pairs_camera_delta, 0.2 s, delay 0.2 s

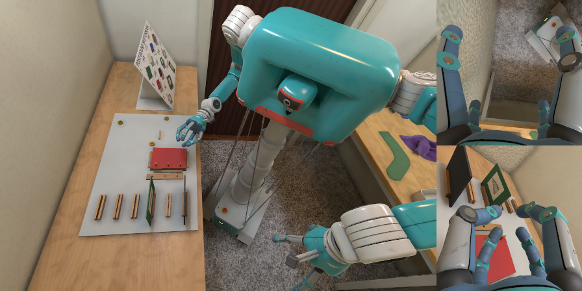R -134 -17 794, -48 74 -47, -87 -44 20, 29, tips 0 -21 123, 21 0 123, 0 21 123, -22 0 123. L 199 254 467, -13 59 80, -87 -46 20, 126, tips 0 73 123, 73 0 123, 0 -73 123, -73 0 123. Base. Camera 793, 13 -59 -79

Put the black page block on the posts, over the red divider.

R: position x=+9 y=+38 z=-27 rotation rx=+10.1 ry=-14.7 rz=-1.0 grip=+1 thumb thumb_x=+0 thumb_y=+1 thumb_z=-1 index index_x=+0 index_y=+0 index_z=+0 middle middle_x=+0 middle_y=+0 middle_z=+0 ring ring_x=+0 ring_y=+0 ring_z=+0 | L: position x=+0 y=+0 z=+0 | base forward=+0 left=+0 turn_left=+0.0
